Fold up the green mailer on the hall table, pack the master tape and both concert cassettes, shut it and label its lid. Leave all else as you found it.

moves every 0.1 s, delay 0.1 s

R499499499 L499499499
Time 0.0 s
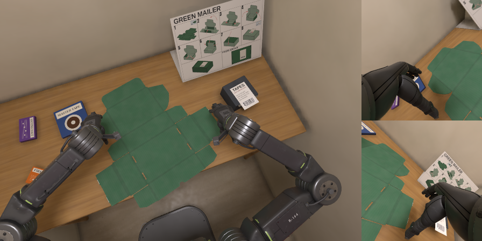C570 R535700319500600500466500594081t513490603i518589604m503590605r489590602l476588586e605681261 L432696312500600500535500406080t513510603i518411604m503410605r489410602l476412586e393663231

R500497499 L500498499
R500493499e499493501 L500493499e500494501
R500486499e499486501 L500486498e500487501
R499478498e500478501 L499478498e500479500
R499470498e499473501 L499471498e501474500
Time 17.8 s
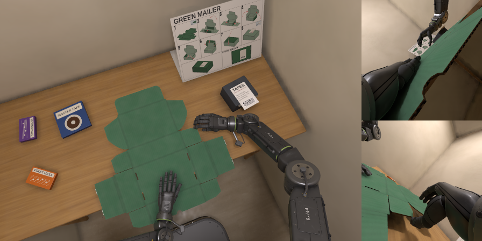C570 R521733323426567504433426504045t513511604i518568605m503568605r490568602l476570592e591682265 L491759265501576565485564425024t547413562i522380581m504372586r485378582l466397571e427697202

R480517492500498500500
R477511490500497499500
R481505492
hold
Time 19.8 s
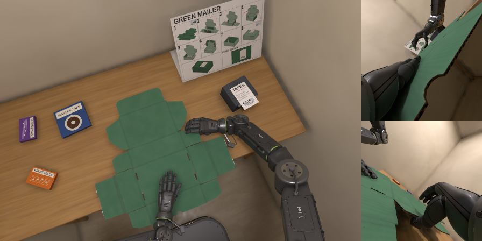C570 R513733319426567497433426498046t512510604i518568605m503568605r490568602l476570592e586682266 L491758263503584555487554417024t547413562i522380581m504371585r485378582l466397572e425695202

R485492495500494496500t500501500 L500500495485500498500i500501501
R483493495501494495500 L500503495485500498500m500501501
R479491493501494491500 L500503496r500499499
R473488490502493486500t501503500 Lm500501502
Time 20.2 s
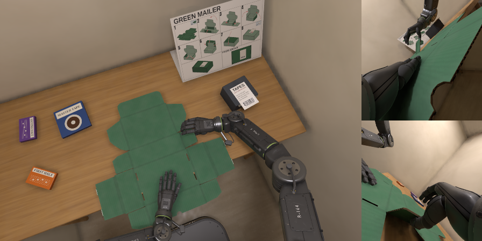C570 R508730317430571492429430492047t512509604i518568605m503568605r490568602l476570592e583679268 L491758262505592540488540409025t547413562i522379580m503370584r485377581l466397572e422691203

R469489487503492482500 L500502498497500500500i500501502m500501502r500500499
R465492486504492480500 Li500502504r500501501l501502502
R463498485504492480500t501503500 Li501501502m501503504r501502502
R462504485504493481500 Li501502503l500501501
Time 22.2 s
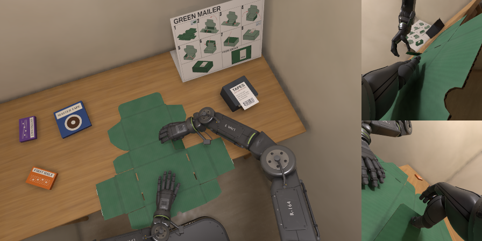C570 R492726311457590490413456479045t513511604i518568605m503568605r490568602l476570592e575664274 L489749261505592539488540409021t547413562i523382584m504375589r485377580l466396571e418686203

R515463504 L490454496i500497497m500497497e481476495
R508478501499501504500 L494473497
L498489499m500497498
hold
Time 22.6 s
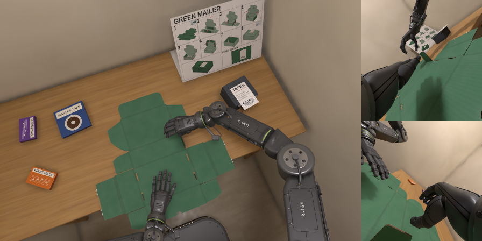C570 R495716312451587490415450481045t513511604i518568605m503568605r490568602l476570592e582661274 L487738260506591542489542410024t547413562i523379581m504372586r485379582l467396572e413680201

hold
L500499499m500500499
Lm500499498
Lt503502501i499502502m500499498
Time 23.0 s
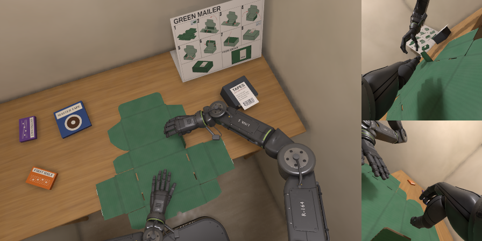C570 R495716312451587490415450481045t513511604i518568605m503568605r490568602l476570592e582661274 L486737260506591542489542410024t547413562i523379581m504372587r485379582l467396572e413680201

Lt516516510i498508509m500501501r500502502
Lt518540525i497516515m500512510r501509509l502503503
Lt500564537i496523517m500526515r503514512l505508508
Lt464576533i497522514m500533513r504525516l507509509
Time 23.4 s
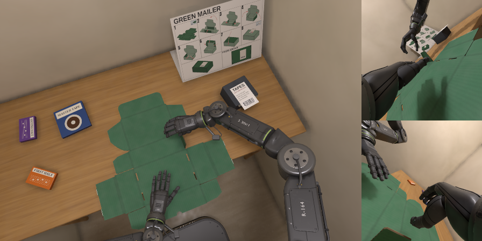C570 R495716313451587490415450482045t513511604i518568605m503568605r490568602l476570592e582661274 L486737260506591542489542410039t564437578i520390593m504380596r486384588l468398574e413680201

Lt454561518i498516508r503517510l507510509
Lt464535504r501514506
Lt483517497m500504500r500508503l502504503
Ll501504503
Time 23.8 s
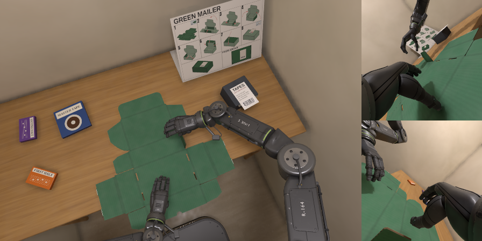C570 R495716312451587490415450482045t513511604i518568605m503568605r490568602l476570592e582661274 L486737260506591542489542410080t518507604i518411604m504410605r489407601l475410584e413680201

Lt494504499l501502502
hold
Lt497500500
hold
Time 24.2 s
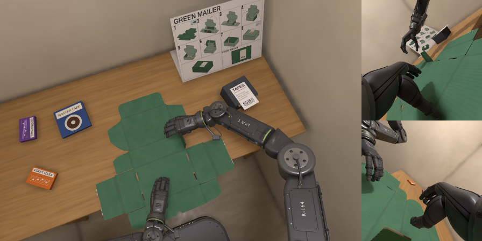C570 R495716313451587490415450482045t513511604i518568605m503568605r490568602l476570592e582661274 L486737260506591542489542410080t513510603i518411604m504411605r489410602l476413586e413680201

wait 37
Re502512497
Re503522495
Re504528493
Re503529492
Re502529491
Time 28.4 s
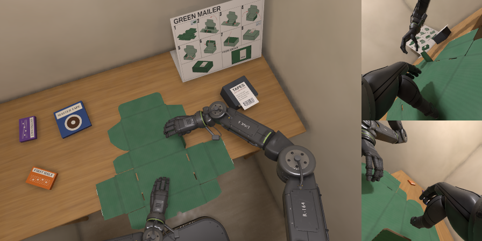C570 R495716312451587489415450481045t513511604i518568605m503568605r490568602l476570592e583668272 L486737260506591542489542410080t513510603i518411604m504411605r489410602l476413586e413680201

Re499530491
R503500498t500502500i500498500m500498500r500498500l500499500e500530489 L499499500501501500500t500493501i500506501m499503500r500502500l500502501
R517501489503503500500t500505500i500495500m500495500r500495500l500496500e524525484 L495500505502510498500t500492501i500509501m499506500r500505500l500504502
R535501477506507499500r500495500e552515479 L489500512504521496500i500507501m500506500l500504502
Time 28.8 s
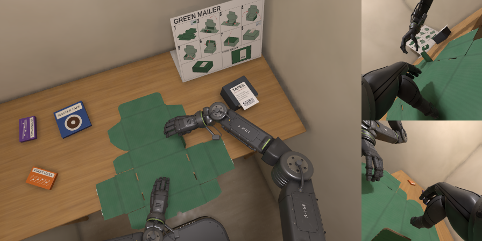C570 R496716312451587489415450481043t513512604i518567605m503567605r490567602l476570592e585677269 L486737260506591542488542410080t513507604i518414605m503412605r489411602l477415587e412679201

R550501466509510498500t500504500i500495500m500495500r500495500l500497500 L484501516503530496500m500506500r500505500l500502501
R557500459512512498500i500499500m500499500l500496500 L482500518501535499500r500505500
R559501456513514499500t500512498i500494499m500497499 L482500518498537503500
R558502454515515499500t499500500i500500501m500499500 L483500518495537507500
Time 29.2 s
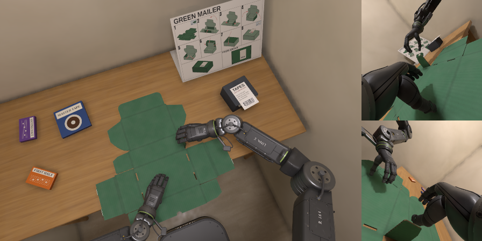C570 R510717303453588504412454486033t513517604i518562605m503562605r490562602l476564592e610676259 L483738266521589540463545419071t513502604i518419605m503419605r489418602l477419590e407672197

R554504451514515499500t500510498i500494499m500496499 L484500517492535510500
R549505446514514500500t500496501i500501501m500499501 L486499517490534514500
R537508440512512502500 L487498517488531517500
R524511435509510504500i500502500 L488498517486529519500e529452549
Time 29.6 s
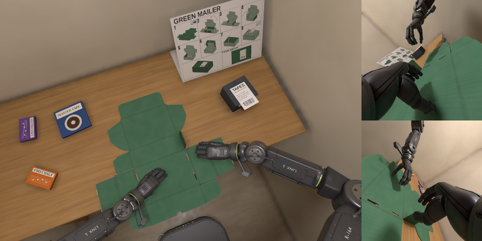C570 R527718289456586526410456494025t513522604i518559605m503560605r490561602l476563592e630667244 L478739271524594524430534437070t513502604i518419605m503419605r489419602l477419590e409661205

R511514432506508506500 L489498517485526522500
R503515432503508508500 L490499516484523523500
R498516432500508511500 L492504512488517519500
R496516431498509514500e504517482 L495511507
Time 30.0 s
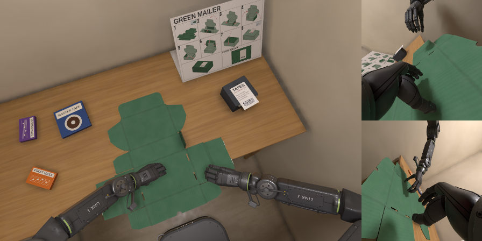C570 R531723269454581536413451499029t513518605i518560605m503560606r490561602l476563592e636666234 L475739275506600504410507457070t513502604i518419605m503419605r489419602l477419590e420648220

R492519431495511518500 L497517502497504506500
R487522433493514521500 L499521499
R481529440492519524500 L499517499
R476535448492524526500
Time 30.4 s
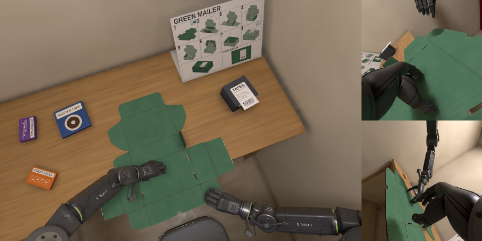C570 R528729248444573539425435513030t513518605i518560605m503560606r490561602l476563592e635677228 L474743276499600499408499462070t513502604i518419605m503420604r489419602l477419590e423650223

R470541458495529526500
R464545465498531524500
R460548470503532520500 Lm500499502
R457549472507530516500
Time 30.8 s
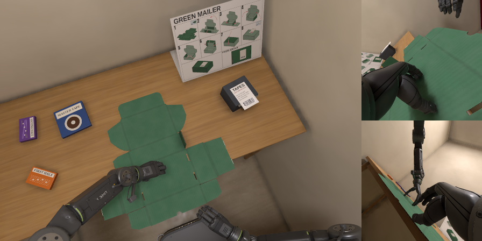C570 R519741236439558554453419535030t513518605i518560605m503560606r490561602l476563592e620705214 L474744276500600500408500462070t513503604i518419605m503420604r489419602l477419590e423651222

R463543486507523511500e432552449
R471533504e450532470 Lt499499501m500499503
R479521524
R483512537 L500508499m500499503
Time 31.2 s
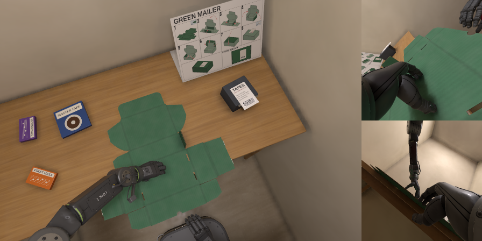C570 R508754233447546572473411537030t513518605i518560605m503560606r490561602l476563592e602718202 L474744276500600501408500462070t513502605i518419605m504420604r489419602l477419590e423651222

R487505533
R492501523m500501500 Lm500498502
Rm500503500
Lt500501500
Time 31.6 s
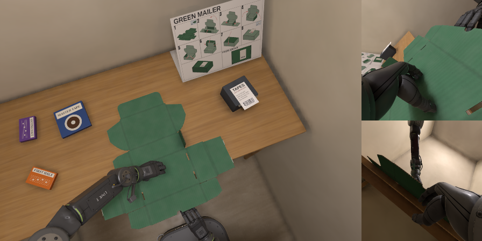C570 R504756241448546572473411537029t513518605i518560605m504558605r490561602l476563592e598719205 L474743277500600501408501461070t512502605i518419605m503419605r489419602l477419590e423651222

Rm500504500 Lt500497501i500503501m501501501
Lt500492501i500506501m501503501
R500498501499500499500m499504500 Lt501487501i500508501m501504501
R501488499496500497500m499504500 Lt501483501i500509501m501505501
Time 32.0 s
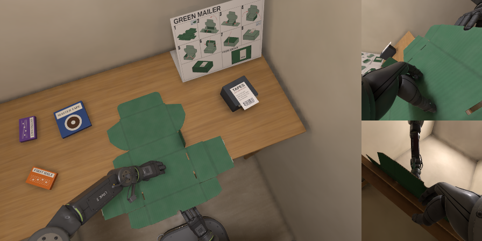C570 R504756242448546572473411537029t513518605i518560605m504559605r490561602l476563592e598719205 L474743277500600501408500461069t512502605i518421606m503420605r489419602l477419590e423651222

R501474498492500495500
R502462499488500491500 Lt501487501i500507501
R500456502485500489500m500505501 Lt500489500
R498456508483500488500m500505501 Lt500490500i500506500m500504500
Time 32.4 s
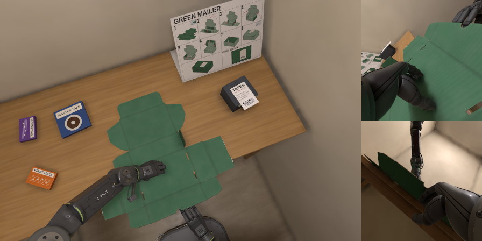C570 R504749242452556568468417545029t513518605i518560605m503559605r490561602l476563592e605717203 L474743277500600500408500461065t513498606i518422606m503420605r489419602l477419590e423651223

R494457516482500487500e507497500 Lt500491500
R490462525482500487500e496501512 Lt501493500i500505500
R487467531482499487500e486505526 Lt501496500i500503500m501502501
R484478536482499487500e478506535 Lt501498500i500502501
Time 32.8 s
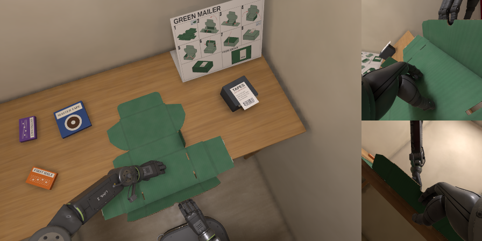C570 R503737247461574555458433561030t513518605i518560605m503560605r490561602l476563592e605716205 L474743277499600500408499461064t512497605i517421605m503420604r489419602l477419590e424651223

R483488539482498488500e473505542 Lt501499500i500501501m501501501
R482499540483498488500m500505501e471503543 Lt501501500
R483509540485499489500e472501541 Li500500499
R487514533488500491500 Lt500502500
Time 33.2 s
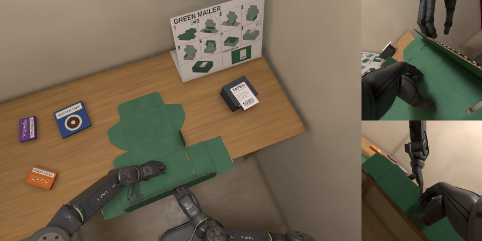C570 R499734257470586542450449570030t513518605i518560605m503560605r490561602l476563592e599718215 L474743277500600500408500461064t512497605i517421606m503419605r489419602l477419590e423651223

R491514523492500494500 Lt500503500i500499500m501500501
R495511513495500496500
hold
Rr500504501
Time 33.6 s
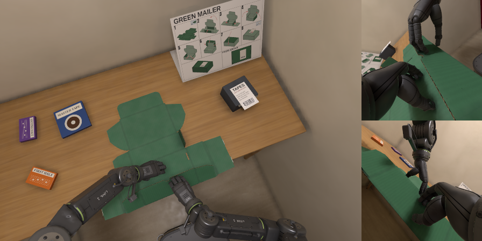C570 R496736264477592532446460574029t513518605i518560605m504558604r490558601l476563592e593718223 L474743277499600501408500461065t512498605i517421606m503419605r489419602l477419590e423651223

R500506504i500501501m499508503r500505501
R504500493503501502500
R510492479508501506500m499509503r499506502
R515490466513501510500r499505502
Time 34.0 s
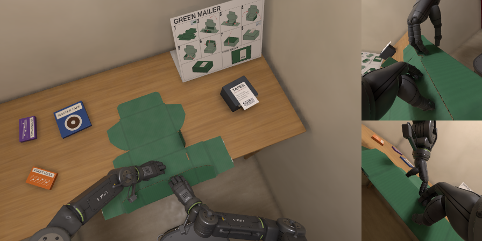C570 R496736263476591533447459574030t513518605i517561606m503560605r490561602l476563592e594718221 L474743277499600500408500461065t512498605i517421606m503419605r489419602l477419590e423651223

R518493456516500512500m500506502r500501500e532498454
R519492451517500512500e532494452
R519489450516500511500m500501501r500498499e530491455
R514488461512500509500m500499500r500498500
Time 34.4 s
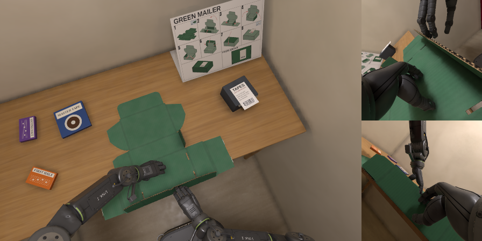C570 R501732251466581548453441566033t513518605i517561606m503567607r489563602l476563592e604717207 L474743277500600500408500461065t512498605i518421606m503419605r489419602l477419590e423651223

Rm500495499
R503498489m501494498
hold
Rm500498499
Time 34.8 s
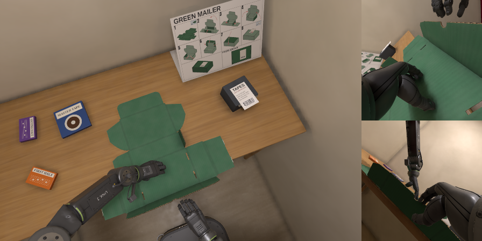C570 R504729244461575554457433561031t513518605i517561606m503563606r489561602l476563592e607715202 L474743277500600500408500461065t512498605i518421606m503419605r489419602l477419590e423651223

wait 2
R500500500
R500500501
R500501502
R500502502
hold
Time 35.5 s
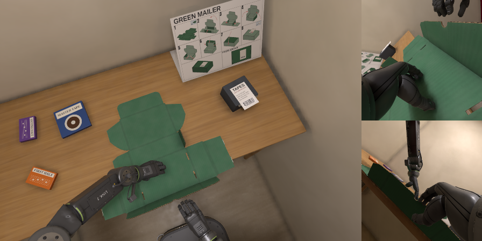C570 R504730244461574554457433561030t513518605i517561606m503561605r489561602l476563592e607715202 L474743277500600500408500461065t512498605i518421606m503419605r489419602l477419590e423651223

hold
hold
R509493511507489497500t500501500i500497500m500499500r500498500
R517486523514479495500t500503500r500497500l500497500 Lt500502500
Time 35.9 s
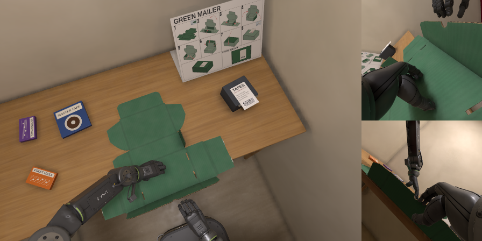C570 R504730244461574554457433561030t513518605i517561606m503561605r489561602l476563592e608715203 L474743277500600500408500461065t512498605i518421606m503419605r489419602l477419590e423651223

R524480532520470492500t500508499i500495499m500498500
R526479536521467489500t500502500i500498500m500499500 Lt500501500m500501501
R527477537520467486500i501500500m500498500 Lt500498500i500501500m500502501
R527476539519467483500i500501500 Lt500496500i500502500
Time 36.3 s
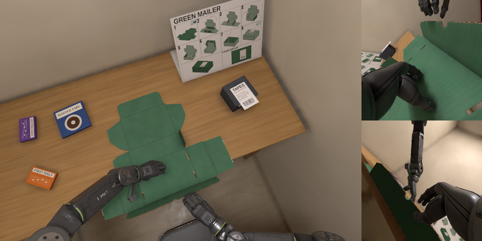C570 R511724253451567555436429530023t513522604i517557605m503559605r489558602l476560592e623699221 L474743277500600500408500461065t512498606i518421606m503420605r489419602l477419590e423651223

R529473543517468481500
R529472547514470480500 Lt500497500i500501500
R524475547509475482500 Lt500499500m501501501
R516479545505481485500 Lt501500500i500500501
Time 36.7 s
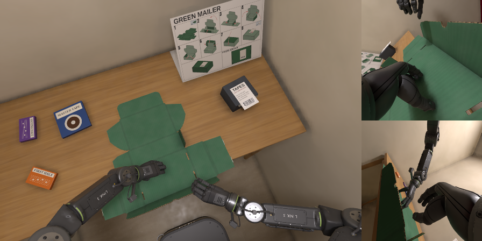C570 R519717266446569549419442493024t513521605i517557605m503558605r489558602l476560592e632676235 L474743277500600500408500461065t512499605i517421605m503420605r489419602l477419590e423651223

R509483543502485488500 Lt500501500i500499500m501500501
R500489545499487489500
R491496549495486487500e472471544 Lt500502500
R481502553492485485500e458478551
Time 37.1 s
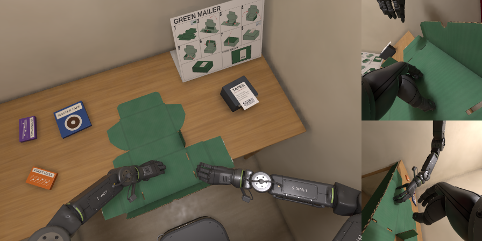C570 R522712280448575541415453477024t513521605i517557605m503558605r489558602l476560592e628663247 L474743277500600500408500461065t512499605i518421606m503420605r489419602l477419590e423651223

R472507557489483479500e441481558
R466510560486483474500e426480560
R462511562485485469500e408480559
R460511561484489465500e394481551
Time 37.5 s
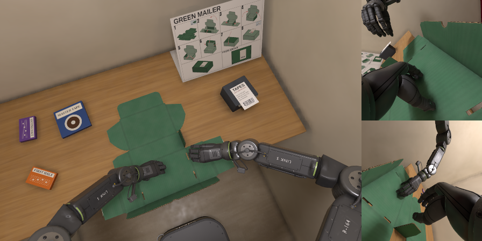C570 R514716297460589521412468465024t513521605i517557605m503558605r489558602l476560592e608658265 L474743277500600500408500461065t512499605i518422606m503420605r489419602l477419590e423651223

R460510558485495464500e384483539
R462511552487500465500 Li500498500
R472517535492502474500
R483525518
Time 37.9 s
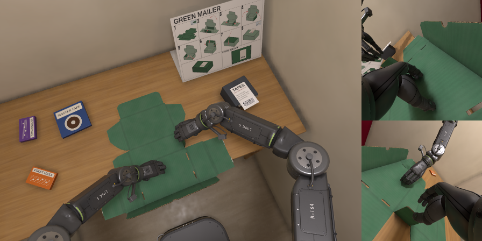C570 R505720313490599504408493462024t513521605i517557605m503558605r489558602l476560592e581654275 L474743277500600500408500461065t513499605i518421606m503420605r489419602l477419590e423650223

R493533505
R498536500t500503500i500498500m500497500r500497500l501497500
R499528499t500506500i500495500m500495500r500494500l501495500 Li500499500
Rm500495500l500494500
